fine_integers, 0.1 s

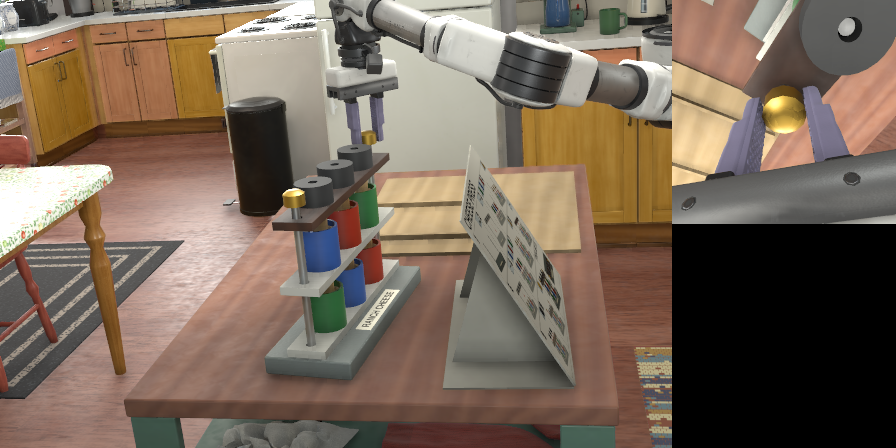R 752 37 1132, 0 0 -100, 77 63 0, 31. Base. Camera 457 1574 1501, 22 -92 -31, -98 -20 -10
75167,3680,113170,-13450,-28364,21,3063,0,0,0

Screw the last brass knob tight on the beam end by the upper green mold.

75241,3460,113074,-19591,-24525,11,2723,1,-7,0
